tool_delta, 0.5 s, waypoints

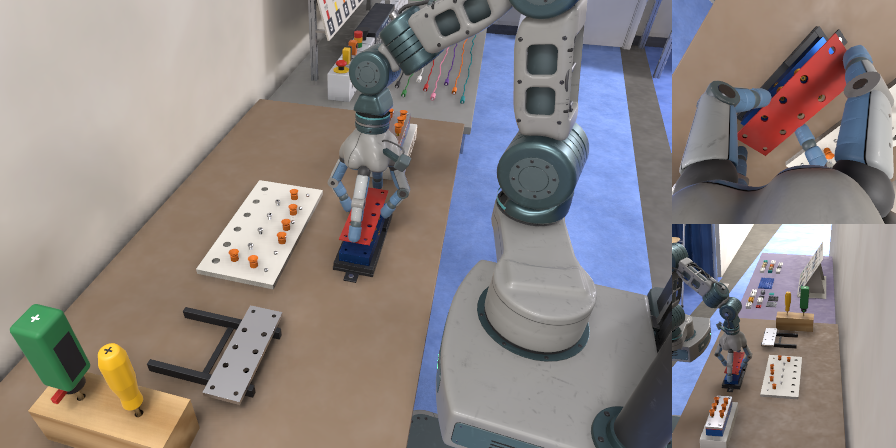R 55 580 772, -3 99 -10, -96 0 28, 51, tips 0 -35 157, 97 0 156, 0 35 157, -97 0 156. Base. Camera 654, 0 63 78, 100 1 0

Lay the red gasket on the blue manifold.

R499500508500500500485t500509497i501500500m500485495r500500500 B500500500
